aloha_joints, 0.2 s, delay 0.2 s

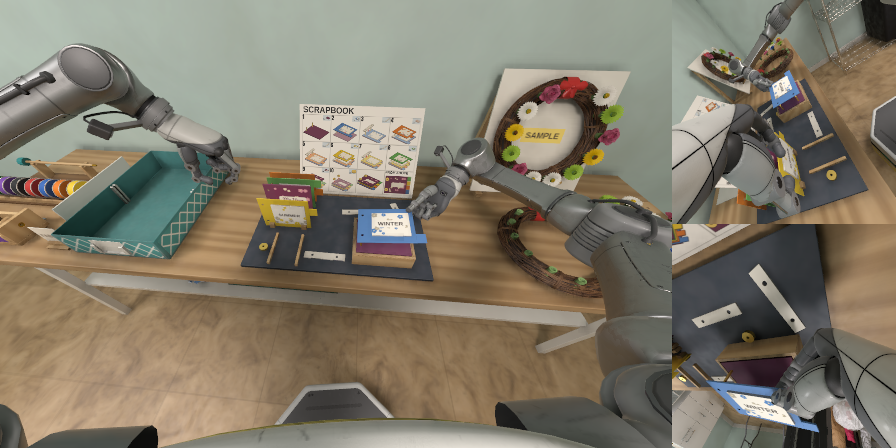R joints 52 56 -58 61 -53 98 -108, 577 -237 115, -50 87 -1, -6 -5 -100, 0, tips 17 44 134, 18 57 135, 7 48 68, -11 47 60. L joints 62 72 -40 113 117 -76 -34, 565 239 244, 0 0 -100, -3 100 0, 14, tips 16 -29 122, 18 -73 124, 6 -47 80, -11 -44 71. Torso joints 672. Base. Head -3 48. Camera 135 -4 569, 67 -3 -75, -5 -100 0
[1.078, 1.265, -0.691, 1.967, 2.039, -1.324, -0.600, 0.14, 0.016, -0.029, 0.122, 0.018, -0.073, 0.124, 0.006, -0.047, 0.080, -0.011, -0.044, 0.071, 0.908, 0.980, -1.004, 1.060, -0.921, 1.706, -1.879, 0.00, 0.017, 0.044, 0.134, 0.018, 0.057, 0.135, 0.007, 0.048, 0.068, -0.011, 0.047, 0.060, 0.672, 0.000, 0.000, 0.000, -0.052, 0.837]

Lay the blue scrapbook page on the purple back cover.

[1.078, 1.265, -0.691, 1.967, 2.039, -1.324, -0.600, 0.14, 0.016, -0.029, 0.122, 0.018, -0.073, 0.124, 0.006, -0.047, 0.080, -0.011, -0.044, 0.071, 0.894, 0.968, -1.000, 1.042, -0.907, 1.712, -1.901, 0.00, 0.017, 0.064, 0.125, 0.022, 0.038, 0.127, 0.007, 0.048, 0.068, -0.011, 0.047, 0.060, 0.672, 0.000, 0.000, 0.000, -0.052, 0.837]
